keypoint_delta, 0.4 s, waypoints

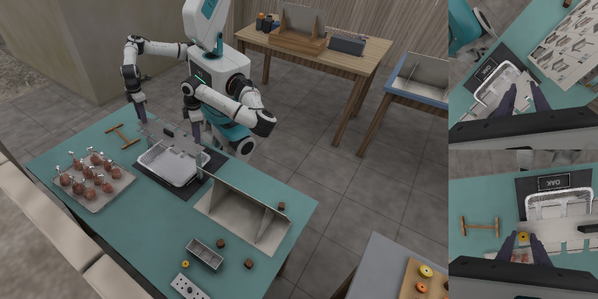R -419 839 1077, 0 100 0, 62 0 -78, 38. L -127 792 881, 0 100 0, 30 0 -95, 38. Base. Camera 1091, 0 70 71, 100 1 0

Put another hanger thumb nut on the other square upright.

R500486502498500500498500500 L501500501498500498498500498 B500500500
